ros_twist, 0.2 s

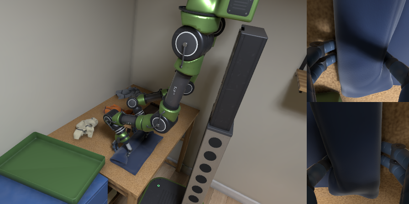R 332 -37 21, -5 0 -100, 99 -14 -5, 61, tips 0 -40 145, 12 39 147, -12 39 147. L 358 165 21, -5 1 -100, -99 13 5, 62, tips 0 40 146, 12 -39 147, -12 -39 147. Base. Camera -36 956 939, 25 -81 -52, -92 -37 13

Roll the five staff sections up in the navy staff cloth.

right_twist: {linear: {x: -0.003, y: -0.034, z: -0.001}, angular: {x: 0.00, y: 0.00, z: 0.00}}
right_gripper: {position: 0.060}
right_thumb: {thumb_x: 0.000, thumb_y: 0.000, thumb_z: 0.000}
right_index: {index_x: 0.000, index_y: 0.000, index_z: 0.000}
right_middle: {middle_x: 0.000, middle_y: 0.000, middle_z: 0.000}
left_twist: {linear: {x: 0.004, y: 0.033, z: -0.002}, angular: {x: 0.00, y: 0.00, z: 0.00}}
left_gripper: {position: 0.061}
left_thumb: {thumb_x: 0.000, thumb_y: 0.000, thumb_z: 0.000}
left_index: {index_x: 0.000, index_y: 0.000, index_z: 0.000}
left_middle: {middle_x: 0.000, middle_y: 0.000, middle_z: 0.000}
cmd_vel: {linear: {x: 0.000, y: 0.000}, angular: {z: 0.00}}
